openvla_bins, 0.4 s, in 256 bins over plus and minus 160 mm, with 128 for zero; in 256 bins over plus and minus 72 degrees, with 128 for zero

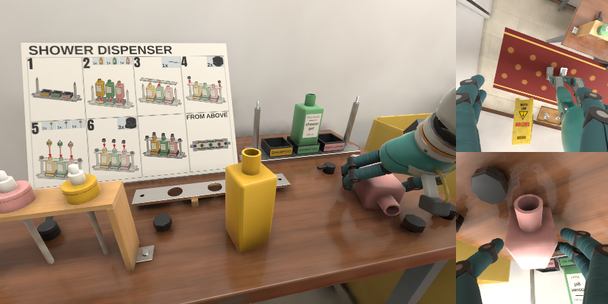R 275 57 383, 11 47 88, -98 -10 17, 80, tips 0 -49 145, 12 47 147, -12 48 147. L -445 -57 -90, 0 89 46, 89 -21 40, 126, tips 0 75 145, 12 -74 147, -12 -74 147. Base. Head -27 27. Camera 261, 0 -89 -45

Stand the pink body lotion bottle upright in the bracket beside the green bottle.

128 132 130 128 128 128 148 128 133 128 128 124 128 128 124 128 128 128 128 128 128 128 255 128 128 128 128 128 128 128 128 128 128 128 128 128 128
